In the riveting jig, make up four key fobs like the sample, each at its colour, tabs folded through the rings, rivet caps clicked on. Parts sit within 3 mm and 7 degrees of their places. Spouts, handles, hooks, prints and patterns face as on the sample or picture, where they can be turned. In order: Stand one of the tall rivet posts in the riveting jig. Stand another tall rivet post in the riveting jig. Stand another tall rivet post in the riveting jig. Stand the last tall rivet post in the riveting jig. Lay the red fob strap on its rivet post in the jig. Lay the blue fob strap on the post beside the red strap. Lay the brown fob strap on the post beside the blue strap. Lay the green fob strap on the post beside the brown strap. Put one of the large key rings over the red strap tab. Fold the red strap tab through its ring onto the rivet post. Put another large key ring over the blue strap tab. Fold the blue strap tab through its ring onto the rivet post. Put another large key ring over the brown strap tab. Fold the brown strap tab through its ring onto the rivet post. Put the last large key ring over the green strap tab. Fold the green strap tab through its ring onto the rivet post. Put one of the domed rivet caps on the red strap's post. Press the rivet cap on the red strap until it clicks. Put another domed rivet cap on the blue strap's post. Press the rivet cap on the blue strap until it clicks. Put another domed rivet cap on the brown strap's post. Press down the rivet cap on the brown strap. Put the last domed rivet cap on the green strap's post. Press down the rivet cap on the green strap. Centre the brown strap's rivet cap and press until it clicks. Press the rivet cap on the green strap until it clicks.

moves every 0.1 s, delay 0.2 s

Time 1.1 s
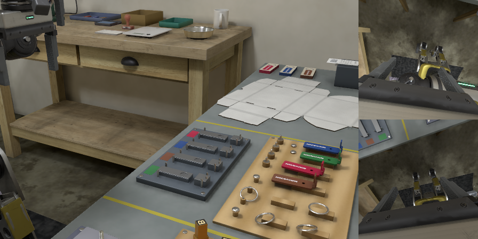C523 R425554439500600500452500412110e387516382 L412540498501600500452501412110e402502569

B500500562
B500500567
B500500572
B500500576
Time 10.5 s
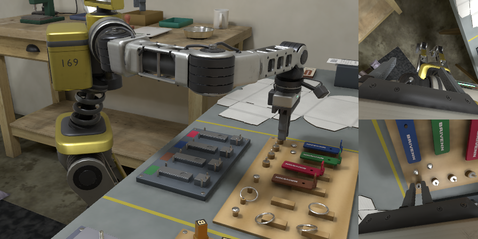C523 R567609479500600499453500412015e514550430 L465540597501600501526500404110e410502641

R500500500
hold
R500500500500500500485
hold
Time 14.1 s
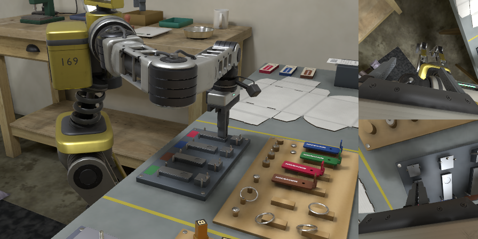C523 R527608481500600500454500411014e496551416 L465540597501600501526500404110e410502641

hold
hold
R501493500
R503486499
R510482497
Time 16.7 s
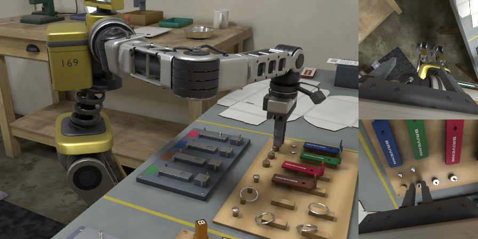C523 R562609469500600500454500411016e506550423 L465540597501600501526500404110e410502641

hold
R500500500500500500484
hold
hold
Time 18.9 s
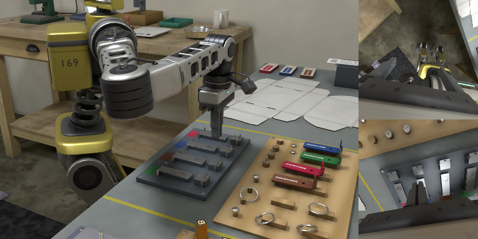C523 R520602465501600500453500411003e474553409 L465540597501600501526500404110e410502641

hold
R500500500
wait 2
R501502500
R501505500
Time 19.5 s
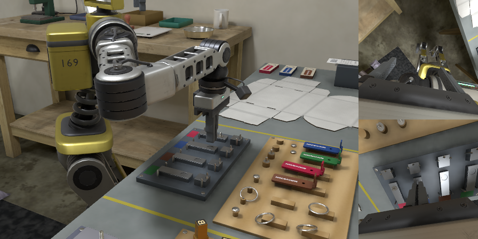C523 R519604465500600500454500411003e473553409 L465540597501600501526500404110e410502641

R501508500
R501509499
R500508499
R500506500
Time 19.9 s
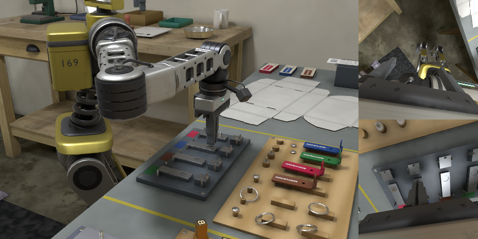C523 R519606465500600500454500411003e473553409 L465540597501600501526500404110e410502641

hold
R500501500500500500510
R500501500500500500509
hold
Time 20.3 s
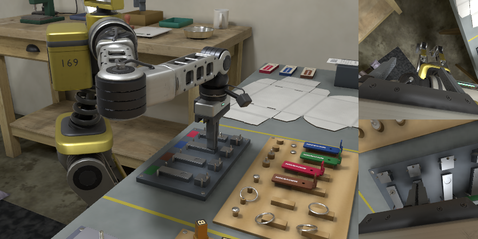C523 R519608465500600500454500411003e473553409 L465540597501600501526500404110e410502641

hold
hold
hold
R500493500
R502486500
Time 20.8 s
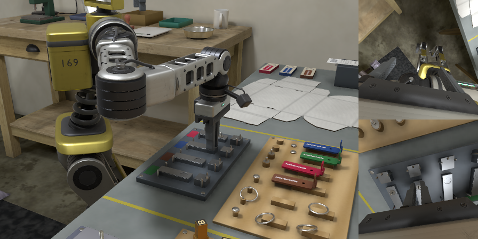C523 R519609465500600500454500411012e473553409 L465540597501600501526500404110e410502641

R511482498
R522482496500500501503
R536489495
R547496493
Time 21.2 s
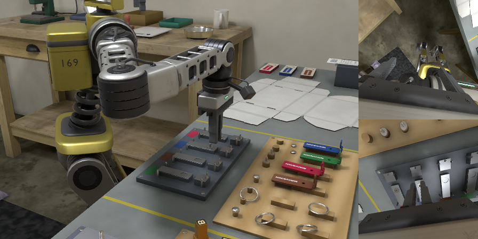C523 R524602464500600500453500411015e477553410 L465540597501600501526500404110e410502641

R552500492
R553500491
R548501492e528494512
R539503494e523493511 Le500498501
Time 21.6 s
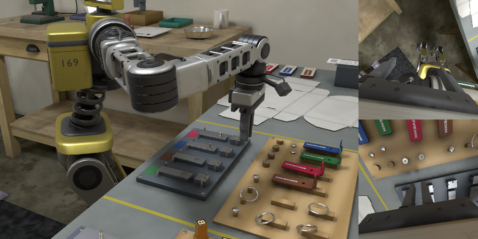C523 R545601461499600500454500411015e491551414 L465540597501600501526500404110e410502641

R525508496
R512511498
R504508499500500499500
hold
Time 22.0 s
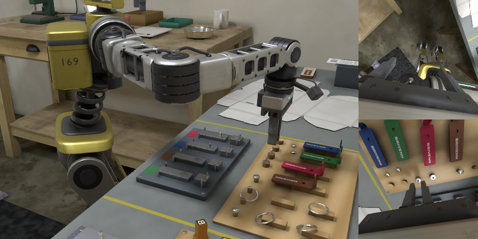C523 R556603459499600500454500411015e497549417 L465540597501600501526500404110e410502641

hold
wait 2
R500505500
R500509499
R500512499
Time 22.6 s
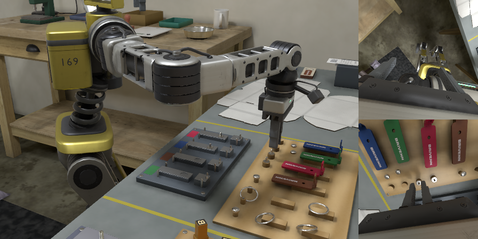C523 R557604459500600500454500411015e498550418 L465540597501600501526500404110e410502641

R500511499
R500508500
R500504500
R500502500
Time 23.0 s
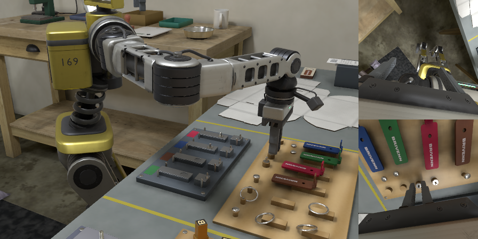C523 R556609459500600500454500411015e498551417 L465540597501600501526500404110e410502641

hold
hold
R500500500500500500484
hold
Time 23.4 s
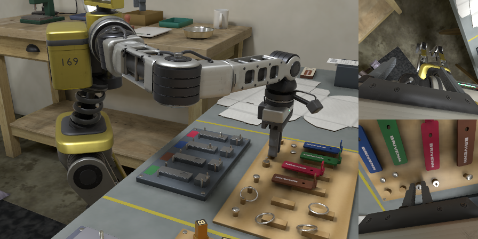C523 R557610459500600500454500411015e498551417 L465540597501600501526500404110e410502641

hold
hold
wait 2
R500493500
R499486500
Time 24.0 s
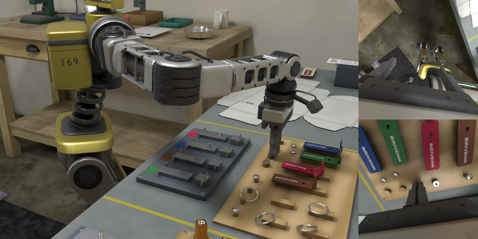C523 R557610459500600500454500411003e498551417 L465540597501600501526500404110e410502641

R493480499
R484478497
R469485493
R457494490
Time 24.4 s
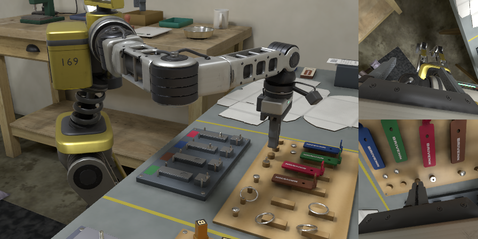C523 R553602458500600500454500411003e495550416 L465540597501600501526500404110e410502641

R450499489e455509485
R447500489e451511488
R447501488e449513492
R448501488e445513494
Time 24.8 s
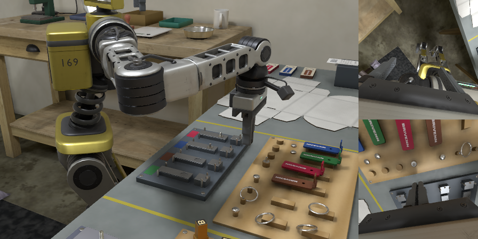C523 R533601454501600500454500411003e476553410 L465540597500600501526500404110e410503641

R453501490e450512499
R461503492e456510502
R476507495
R489510497
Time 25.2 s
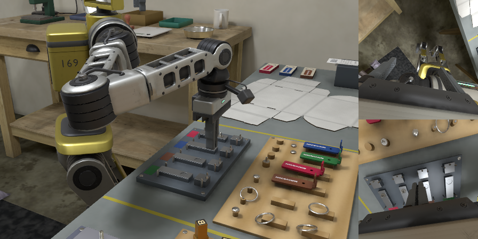C523 R514601449500600500454500411003e455558409 L465540597500600501526500403110e410502641

R496507499
hold
hold
hold
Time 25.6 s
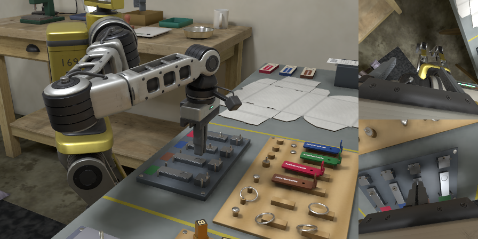C523 R510604449500600500454500411003e451559409 L465540597501600501526500404110e410502641

hold
R501503500
R501505500
R500507500
R500508500
R500508500
